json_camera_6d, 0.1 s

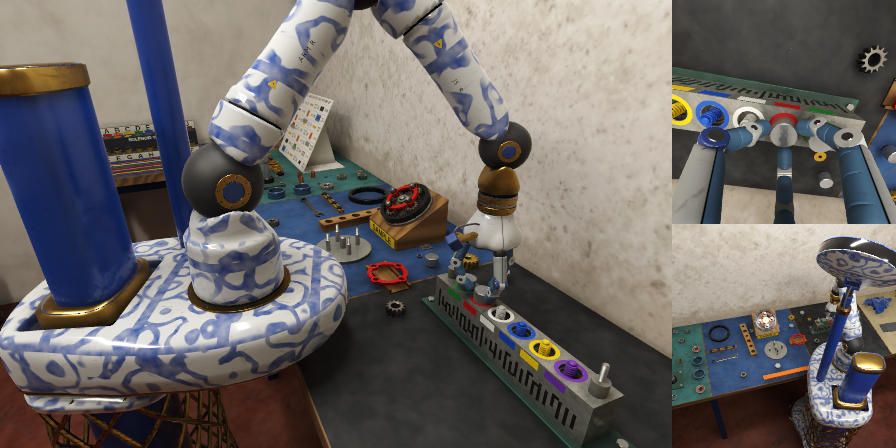R 263 112 704, 3 91 41, -1 -41 91, 32, tips 0 -25 146, 21 12 146, -19 12 145. Base. Camera 509, -4 -91 -41
{"arm": {"position": [0.263, 0.112, 0.704], "rotation": [-0.999, 0.034, 0.006, -0.008, -0.406, 0.914], "gripper": 0.032, "thumb": [0.000, -0.025, 0.146], "index": [0.021, 0.012, 0.146], "middle": [-0.019, 0.012, 0.145]}, "base": [0.000, 0.000, 0.000]}

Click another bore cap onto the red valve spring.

{"arm": {"position": [0.259, 0.091, 0.698], "rotation": [-0.999, 0.034, 0.006, -0.008, -0.406, 0.914], "gripper": 0.035, "thumb": [0.000, -0.028, 0.146], "index": [0.023, 0.013, 0.146], "middle": [-0.021, 0.013, 0.145]}, "base": [0.000, 0.000, 0.000]}
